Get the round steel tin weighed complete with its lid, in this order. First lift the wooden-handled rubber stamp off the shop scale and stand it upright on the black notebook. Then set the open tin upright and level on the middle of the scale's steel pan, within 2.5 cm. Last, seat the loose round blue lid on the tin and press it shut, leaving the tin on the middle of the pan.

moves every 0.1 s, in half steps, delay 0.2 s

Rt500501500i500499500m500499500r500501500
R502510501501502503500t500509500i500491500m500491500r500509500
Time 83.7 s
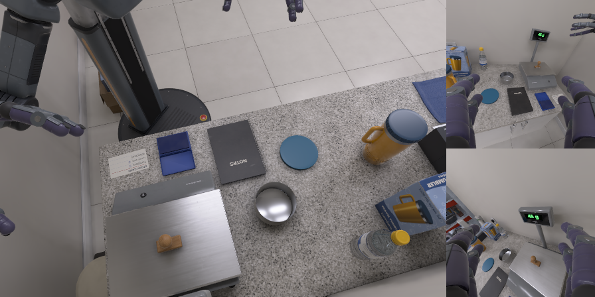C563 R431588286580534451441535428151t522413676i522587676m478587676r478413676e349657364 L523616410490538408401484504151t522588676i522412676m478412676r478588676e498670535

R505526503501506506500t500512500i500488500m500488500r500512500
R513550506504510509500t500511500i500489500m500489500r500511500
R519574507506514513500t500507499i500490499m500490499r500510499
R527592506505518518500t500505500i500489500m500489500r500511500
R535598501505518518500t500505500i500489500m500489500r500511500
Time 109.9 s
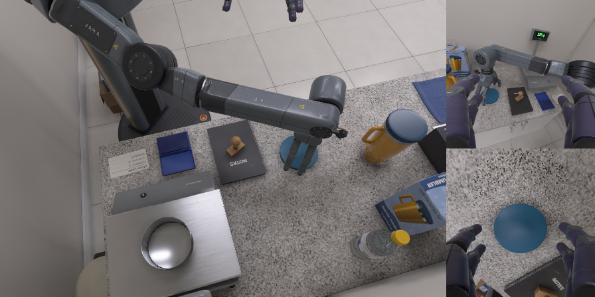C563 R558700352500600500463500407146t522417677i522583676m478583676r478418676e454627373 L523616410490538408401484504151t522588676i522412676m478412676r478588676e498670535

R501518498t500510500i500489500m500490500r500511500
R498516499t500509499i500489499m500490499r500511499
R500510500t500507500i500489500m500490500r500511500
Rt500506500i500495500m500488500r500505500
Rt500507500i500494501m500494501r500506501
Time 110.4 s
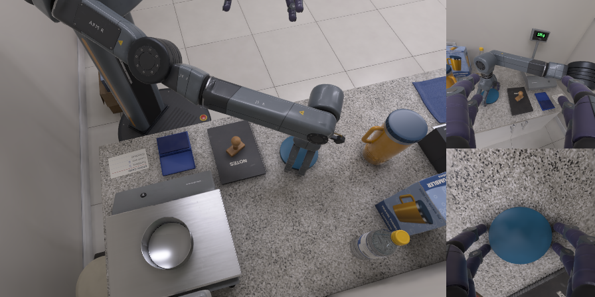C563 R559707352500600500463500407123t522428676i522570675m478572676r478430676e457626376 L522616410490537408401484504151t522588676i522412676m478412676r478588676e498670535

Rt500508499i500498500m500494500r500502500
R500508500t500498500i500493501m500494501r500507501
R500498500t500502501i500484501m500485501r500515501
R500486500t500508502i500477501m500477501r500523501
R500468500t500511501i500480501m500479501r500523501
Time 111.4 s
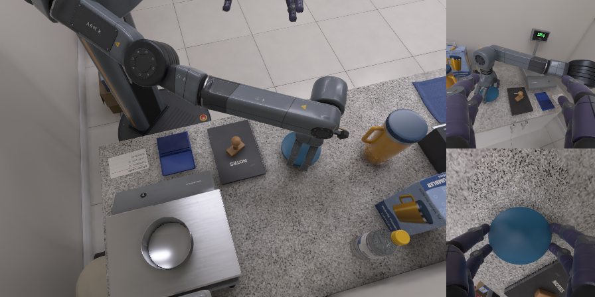C563 R559699352500600500463500407112t523433677i522564676m478565676r478432675e455626373 L523616410490538408401484504151t522588676i522412676m478412676r478588676e498670535

R500500500
hold
R497496501
R487492491500502500500
R472484480500504500500
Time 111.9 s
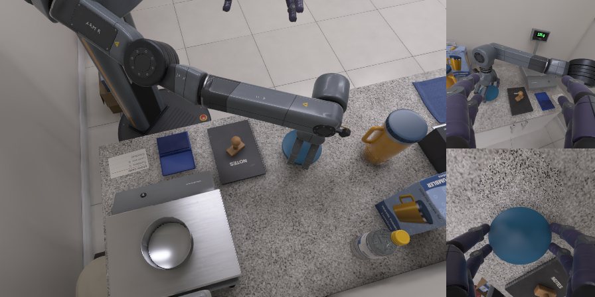C563 R559697352500600500463500407112t523433677i522564676m478565676r478432675e455625372 L523616410490538408401484504151t522588676i522412676m478412676r478588676e498670535

R452472467500510500500e453528455
R434460458500514500500e439532447
R425454450502516501500
R422452448502516501500
R422450448501516503500
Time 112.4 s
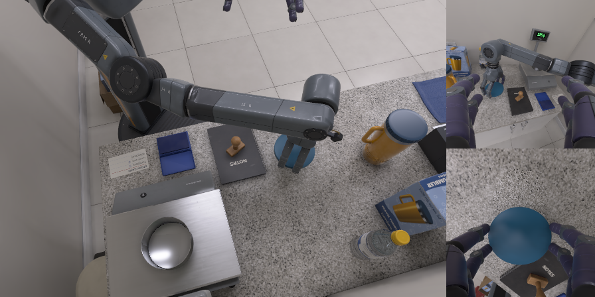C563 R548690344501600499455500411112t523433677i522564676m478565676r478432675e441632360 L523616410490537408401484504151t522588676i522412676m478412676r478588676e498670535

R419452448501516503500
R420450447502516501500
R420450447502516501500
R420450447501518503500
R420452447501518503500
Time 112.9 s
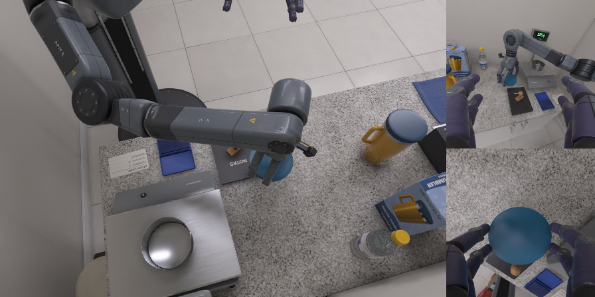C563 R528678331501600499444500417112t523433677i522564676m478565676r478432675e425632349 L523616410490537408401484504151t522588676i522412676m478412676r478588676e498670535

R419458445502516501500
R417462444502516501500e431476470
R415466443502518501500e425462469
R413472442502518501500e426464474
R412480441502518501500
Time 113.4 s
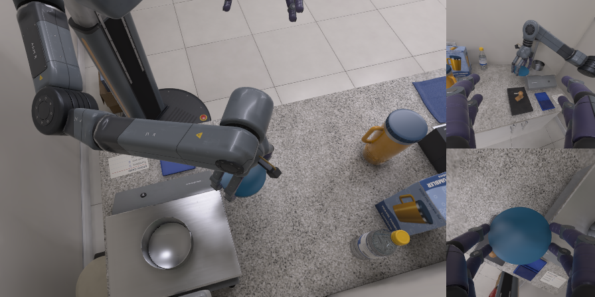C563 R504665315501600499430500429112t523433677i522564676m478565676r478432675e402626338 L523616410490537408401484504151t522588676i522412676m478412676r478588676e498670535

R412486441502518501500
R412492441501520503500
R413496442501520503500
R417498444500518500500
R424498449500516500500
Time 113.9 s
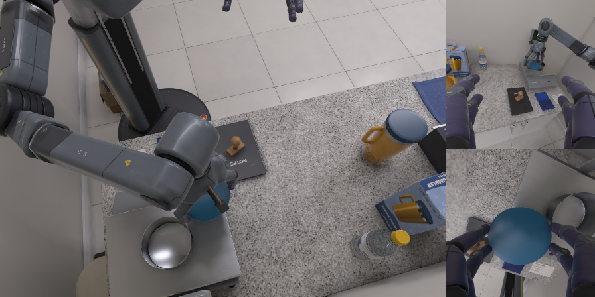C563 R480661299500600500418500442112t523433677i522564676m478565676r478432675e382621335 L523616410490537408401484504151t522588676i522412676m478412676r478588676e498670535

R439500461501512503500
R458500473501508503500
R476500485500504500500
R488498492500502500500
R493498496
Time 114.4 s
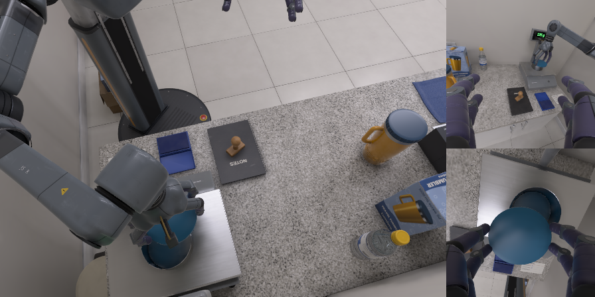C563 R464661288499600500412500452112t523433677i522564676m478565676r478432675e372617336 L522616410490538408401484504151t522588676i522412676m478412676r478588676e498670535

R495500497
Ri501482500m501481501r501524501
hold
hold
hold
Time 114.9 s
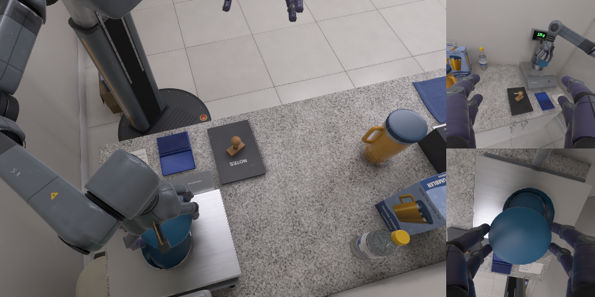C563 R462661287499600500412500453112t523433677i522564676m478565676r478432675e371617336 L523616410490538408401484504151t522588676i522412676m478412676r478588676e498670535

hold
R500502486
R499504471
R500510462
R501516458
R501516465
R501514477
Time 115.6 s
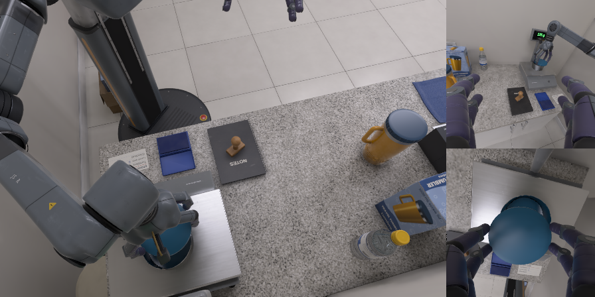C563 R462662280499600501412500453112t523433677i522564676m478565676r478432675e375618335 L523616410490538408401484504151t522588676i522412676m478412676r478588676e498670535

R499512490
R499510497
R498508499498502499500
R500510500
R500510500
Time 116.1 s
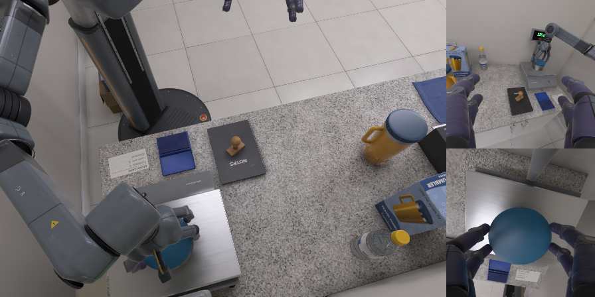C563 R462666276499600500412500453112t523433677i522564676m478565676r478432675e377618335 L523616410490538408401484504151t522588676i522412676m478412676r478588676e498670535

R500510500
R499508502
R499508502
R500506500
hold
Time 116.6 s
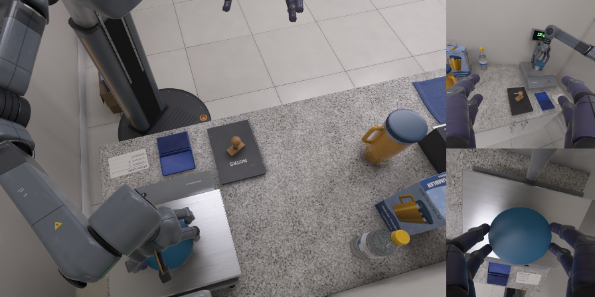C563 R462668276500600500411500454112t523433677i522564676m478565676r478432675e376619335 L523616410490538408401484504151t522588676i522412676m478412676r478588676e498670535

hold
hold
R500508500t499517500i501472499m501470499r501536499
R500510500t499521500i501466498m501464498r501542498
R500512500t499522500i501465498m501463498r501543498
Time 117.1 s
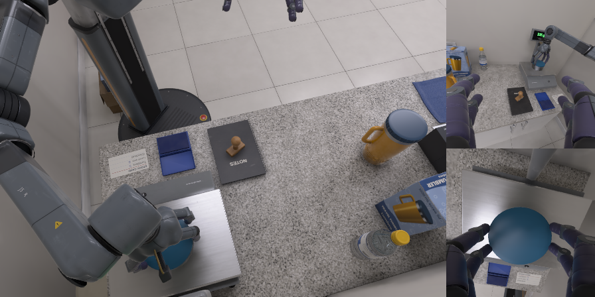C563 R462669276500600500411500454111t523433677i522564676m478565676r478432675e376619335 L523616410490537408401484504151t522588676i522412676m478412676r478588676e498670535

R500516500i501465498m501463498r501542498
R500522500i501464498m501462498r501542498
R500526500i501464498m501462498r501542498
R500530500i501464498m501462498r501542498
R500532500i500463498r500540498
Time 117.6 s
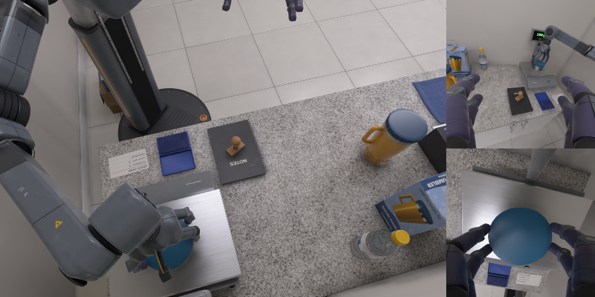C563 R462669276500600499411500454110t522434677i522564676m478565676r478433676e376619336 L522616411490537408401484504151t522588676i522412676m478412676r478588676e498670535

R500534500
R500532500t500518501i500467499m500466499r500536499
R498522499t500512501i500474500m500473500r500529500
R498512499t500509501i500479501m500479501r500523501
R500502500t499502501i500489501m500489501r500514502
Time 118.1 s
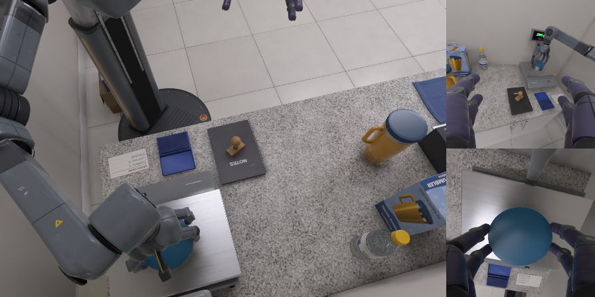C563 R462669276501600499411500454110t523434677i522564676m478565676r478433675e376619336 L522616411490537408401484504151t522588676i522412676m478412676r478588676e498670535

R500494500t499500500i500493501m500492501r500511501
R500494500t499502500i500491501m500490501r500514501
Rt500506501i500487501m500486501r500518501
R501496503t500509501i500484501m500483501r500521501
Rt500509501i500483500m500482501r500522501
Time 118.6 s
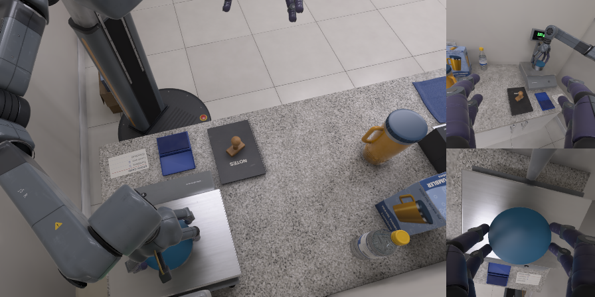C563 R462669276500600500411500453113t522432677i522564676m478566676r478431676e376619335 L523616410490538408401484504151t522588676i522412676m478412676r478588676e498670535

Rt500509501i500482500m500481501r500523501
hold
R500502500
R500506500
Rt500505500i500491500m500491500r500512501
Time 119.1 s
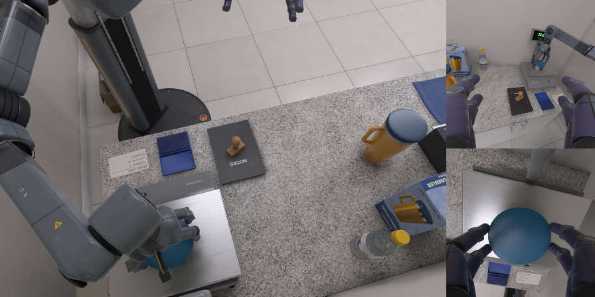C563 R462668276500600500411500454111t523433677i522563676m478565676r478431676e376619335 L523616410490538408401484504151t522588676i522412676m478412676r478588676e498670535

Rt499500500i500500501m500499500r500500501
Rt500498500i500501500m500501500r500498500
R500500500t500497500i500502500m500502500r500497500
R500490500t500497500i500503500m500503500r500497500
R499474502t500493500i500510500m500509500r500493500
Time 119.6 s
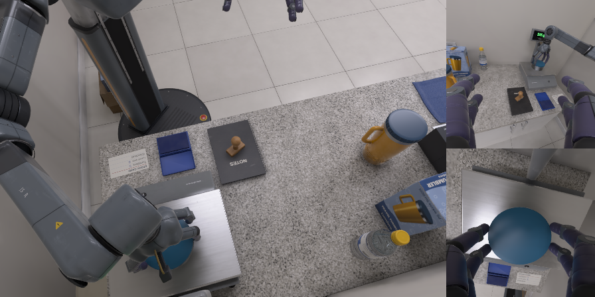C563 R462669276500600500411500454115t523431677i522565676m478567676r478429676e376619335 L523616410490538408401484504151t522588676i522412676m478412676r478588676e498670535

R497458508497500498500t500486499i500518500m500516500r500486500
R491448518491500496500t500485499i500518499m500517500r500486500
R484452528482500491500t500489499
R479462536474500486500t499497500
R476472542470500483500t499500500m500501500
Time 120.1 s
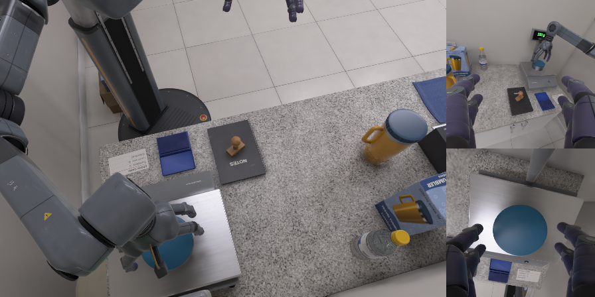C563 R461660278502600495411499454151t523414676i522585676m478585676r478413676e368615336 L523616410490538408401484504151t522588676i522412676m478412676r478588676e498670535

R477476543470498483500
R479478544472498484500
R481480545472500484500
R478480545472500484500
R476480544473500483500
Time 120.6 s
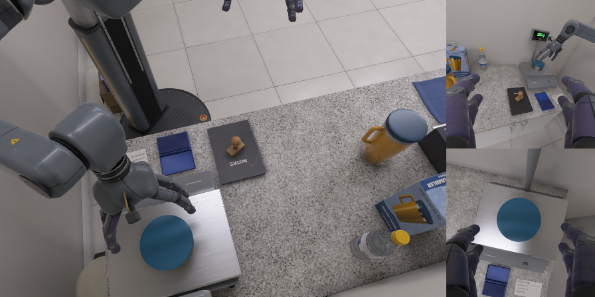C563 R456653287515594469412499453151t522413676i522587676m478587676r478412676e346598342 L522616410490537408401484504151t522588676i522412676m478412676r478588676e498670535

R479480541475498484500
R483486530481498488500
R490492520488500492500
hold
R500500500
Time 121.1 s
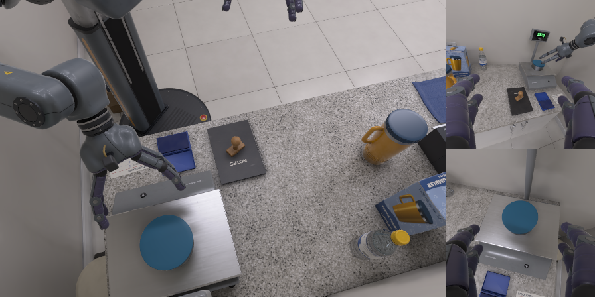C563 R451647297528580447411500453151t522413676i522587676m478587676r478412676e331574357 L522616411490537408401484504151t522588676i522412676m478412676r478588676e498670535

hold
hold
hold
hold
hold
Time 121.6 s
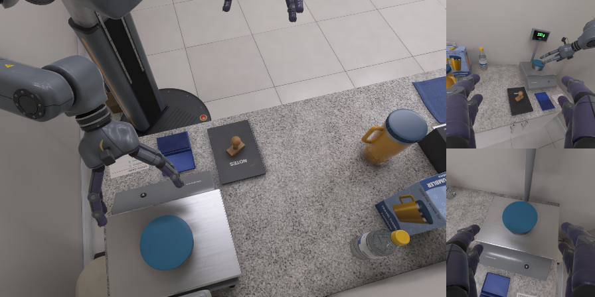C563 R451647298528579446411500454151t522413676i522587676m478587676r478412676e330574357 L523616410490538408401484504151t522588676i522412676m478412676r478588676e498670535

hold
hold
hold
hold
hold
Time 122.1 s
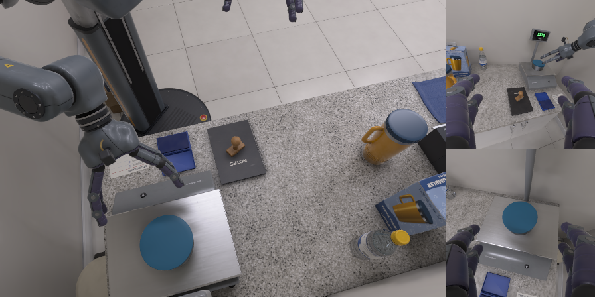C563 R451647298528579446411500454151t522413676i522587676m478587676r478412676e330574357 L523616410490538408401484504151t522588676i522412676m478412676r478588676e498670535

hold
hold
hold
hold
hold
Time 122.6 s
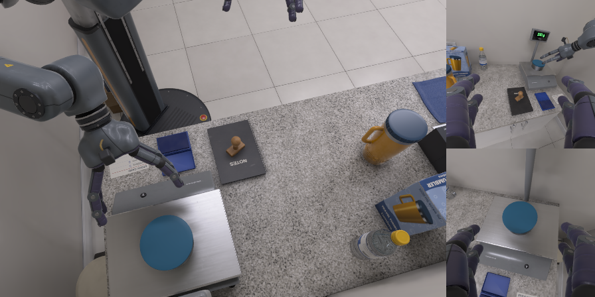C563 R451647298528579446411500454151t522413676i522587676m478587676r478412676e330574357 L523616410490538408401484504151t522588676i522412676m478412676r478588676e498670535

done
